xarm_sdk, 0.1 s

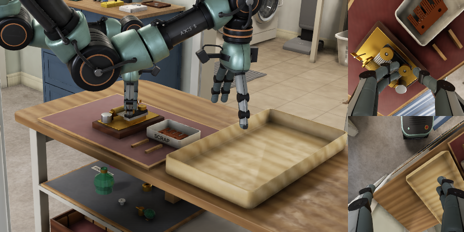R 564 -184 257, 0 1 -100, 0 100 1, 126, tips 0 -75 146, 12 74 147, -12 74 147. L 445 298 80, -1 0 -100, -24 -97 0, 28, tips 0 23 145, 12 -22 147, -12 -22 146. Base. Camera 124 -1253 693, 26 89 -37, 96 -27 4
right.set_servo_cartesian([563.7, -183.7, 256.7, 179.7, -0.2, 179.7])
right.set_gripper_position(850)
right.move_thumb(0.0, -74.9, 145.6)
right.move_index(11.5, 73.7, 146.7)
right.move_middle(-11.5, 73.7, 146.7)
left.set_servo_cartesian([445.3, 297.5, 79.6, 180.0, 0.4, -13.9])
left.set_gripper_position(186)
left.move_thumb(0.0, 23.1, 145.2)
left.move_index(11.5, -21.8, 146.6)
left.move_middle(-11.5, -21.5, 146.4)
base.move(0.0, 0.0, 0.0)

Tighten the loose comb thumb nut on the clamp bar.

right.set_servo_cartesian([563.5, -183.6, 256.9, 179.7, -0.2, 179.7])
left.set_servo_cartesian([445.6, 297.7, 80.5, 180.3, -0.1, 1.5])
left.set_gripper_position(184)
left.move_thumb(0.0, 22.6, 145.2)
left.move_index(11.5, -21.9, 146.6)
left.move_middle(-11.5, -21.2, 146.4)
base.move(-0.1, -0.1, 0.0)
